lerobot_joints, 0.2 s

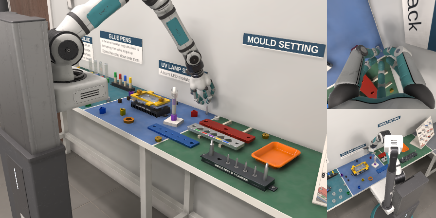R joints 11 47 98 26 12 36, 712 -105 85, 43 0 -90, 29 -95 13, 25, tips 0 -21 146, 20 -7 147, 12 16 146, -12 16 147, -19 -7 147. Torso joints 737. Base. Camera -470 -1050 633, 64 67 -37, 72 -69 1
{"j1.pos": 11.1, "j2.pos": 46.6, "j3.pos": 97.6, "j4.pos": 25.7, "j5.pos": 11.6, "j6.pos": 36.4, "grip.pos": 16, "thumb_x.pos": 0.0, "thumb_y.pos": -20.9, "thumb_z.pos": 146.2, "index_x.pos": 19.7, "index_y.pos": -6.7, "index_z.pos": 146.9, "middle_x.pos": 11.9, "middle_y.pos": 16.2, "middle_z.pos": 146.4, "ring_x.pos": -12.1, "ring_y.pos": 16.4, "ring_z.pos": 146.8, "little_x.pos": -19.5, "little_y.pos": -6.7, "little_z.pos": 146.8, "t1.pos": 736.8, "forward.pos": 0.0, "left.pos": 0.0, "turn_left.pos": 0.0}

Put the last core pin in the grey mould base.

{"j1.pos": 10.9, "j2.pos": 48.1, "j3.pos": 95.6, "j4.pos": 23.2, "j5.pos": 11.9, "j6.pos": 39.5, "grip.pos": 13, "thumb_x.pos": 0.0, "thumb_y.pos": -17.9, "thumb_z.pos": 146.2, "index_x.pos": 15.7, "index_y.pos": -5.7, "index_z.pos": 146.9, "middle_x.pos": 9.9, "middle_y.pos": 13.2, "middle_z.pos": 146.4, "ring_x.pos": -10.1, "ring_y.pos": 13.4, "ring_z.pos": 146.8, "little_x.pos": -15.5, "little_y.pos": -4.7, "little_z.pos": 146.8, "t1.pos": 736.8, "forward.pos": 0.0, "left.pos": 0.0, "turn_left.pos": 0.0}
